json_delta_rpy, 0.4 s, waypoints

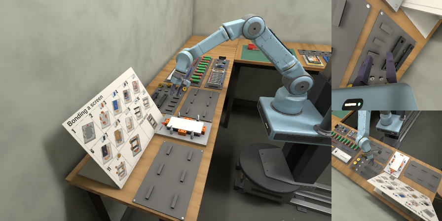R 709 141 76, 31 33 -89, 73 52 45, 33. Base. Camera 582 1012 619, 15 -79 -60, -99 -17 -3

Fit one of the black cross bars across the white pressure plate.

{"arm": {"position": {"x": 48.2, "y": -67.1, "z": -15.1}, "rotation": {"roll": 8.2, "pitch": 26.3, "yaw": -28.6}}}
